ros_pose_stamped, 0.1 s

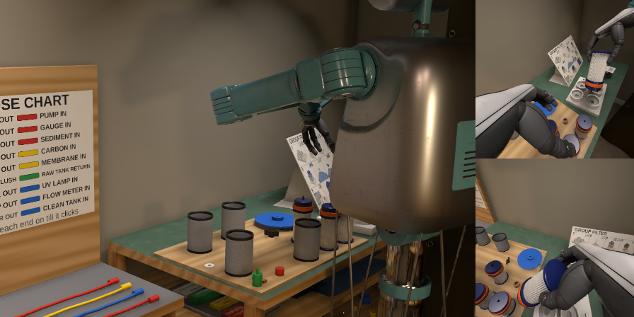R 462 -293 329, -23 41 -88, 97 12 -20, 46, tips 15 16 124, 24 77 126, 7 77 125. L 383 -61 314, -27 -44 -86, -96 19 21, 77, tips 15 -1 124, 24 -93 126, 6 -93 125. Base. Camera -934 1183 658, 80 -56 -21, -57 -82 3
right_pose: {position: {x: 0.4621, y: -0.2930, z: 0.3288}, orientation: {x: -0.659, y: -0.711, z: -0.075, w: 0.233}}
right_gripper: {position: 0.0459}
right_thumb: {thumb_x: 0.0146, thumb_y: 0.0159, thumb_z: 0.1243}
right_index: {index_x: 0.0239, index_y: 0.0768, index_z: 0.1258}
right_middle: {middle_x: 0.0066, middle_y: 0.0768, middle_z: 0.1253}
left_pose: {position: {x: 0.3830, y: -0.0612, z: 0.3135}, orientation: {x: 0.631, y: -0.728, z: 0.079, w: 0.256}}
left_gripper: {position: 0.0765}
left_thumb: {thumb_x: 0.0150, thumb_y: -0.0010, thumb_z: 0.1242}
left_index: {index_x: 0.0240, index_y: -0.0925, index_z: 0.1256}
left_middle: {middle_x: 0.0060, middle_y: -0.0925, middle_z: 0.1253}
base: {forward: 0.0000, left: 0.0000, turn_left: 0.000}

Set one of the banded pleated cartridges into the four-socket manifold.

right_pose: {position: {x: 0.4559, y: -0.3121, z: 0.2803}, orientation: {x: -0.622, y: -0.768, z: -0.044, w: 0.144}}
right_gripper: {position: 0.0309}
right_thumb: {thumb_x: 0.0160, thumb_y: 0.0338, thumb_z: 0.1213}
right_index: {index_x: 0.0227, index_y: 0.0664, index_z: 0.1243}
right_middle: {middle_x: 0.0064, middle_y: 0.0673, middle_z: 0.1232}
left_pose: {position: {x: 0.3695, y: -0.0732, z: 0.2606}, orientation: {x: 0.588, y: -0.792, z: 0.049, w: 0.156}}
left_gripper: {position: 0.0767}
left_thumb: {thumb_x: 0.0151, thumb_y: -0.0008, thumb_z: 0.1242}
left_index: {index_x: 0.0239, index_y: -0.0927, index_z: 0.1255}
left_middle: {middle_x: 0.0059, middle_y: -0.0927, middle_z: 0.1253}
base: {forward: -0.0001, left: -0.0001, turn_left: 0.000}
